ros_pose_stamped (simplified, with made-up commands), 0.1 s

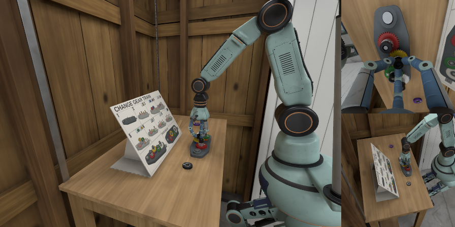R 333 -35 64, 0 0 -100, 79 -62 0, 17, tips 0 -16 147, 14 9 146, -14 8 146. Base. Camera 215 714 404, 33 -90 -29, -94 -33 -2
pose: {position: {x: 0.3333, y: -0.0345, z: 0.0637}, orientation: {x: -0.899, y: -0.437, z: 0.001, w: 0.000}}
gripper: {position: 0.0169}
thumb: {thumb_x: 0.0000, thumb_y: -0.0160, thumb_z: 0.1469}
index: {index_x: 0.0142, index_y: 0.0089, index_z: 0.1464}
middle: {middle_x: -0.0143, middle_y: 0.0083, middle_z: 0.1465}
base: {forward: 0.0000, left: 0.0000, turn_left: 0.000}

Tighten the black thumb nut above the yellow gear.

pose: {position: {x: 0.3335, y: -0.0335, z: 0.0647}, orientation: {x: -0.978, y: -0.207, z: 0.001, w: 0.001}}
gripper: {position: 0.0024}
thumb: {thumb_x: 0.0000, thumb_y: -0.0052, thumb_z: 0.1421}
index: {index_x: 0.0014, index_y: 0.0009, index_z: 0.1392}
middle: {middle_x: -0.0002, middle_y: 0.0000, middle_z: 0.1390}
base: {forward: 0.0001, left: 0.0002, turn_left: 0.000}
